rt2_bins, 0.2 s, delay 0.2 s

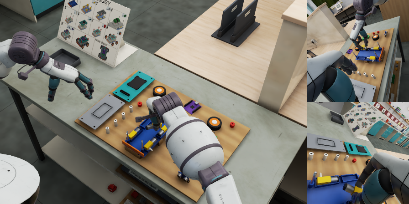R 800 -17 872, 3 2 -100, 66 75 3, 3, tips 21 42 153, 24 76 154, 9 55 79. L 638 261 985, 0 1 -100, -71 70 0, 119, tips 21 14 152, 30 -130 154, 6 -130 154. Base. Camera 111 -545 1905, 54 42 -72, 61 -79 0

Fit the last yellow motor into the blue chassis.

0 136 144 129 128 129 168 254 128 128 128 128 128 128 128 128 128 128 128 128 128 128 128 0 128 128 128 128 128 128 128 128 128 128 128 128
